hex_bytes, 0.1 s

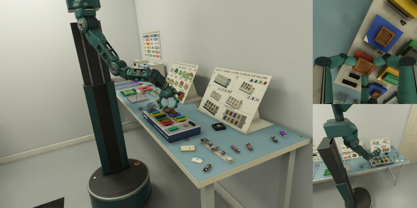R 26 453 1184, 0 100 0, -93 0 -37, 44, tips 0 -30 135, 26 15 135, -27 15 135. Base. Camera 509, -4 32 95, 99 11 0

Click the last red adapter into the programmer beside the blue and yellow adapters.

8008007E7800800800CEB800800800800800800800800800800800800
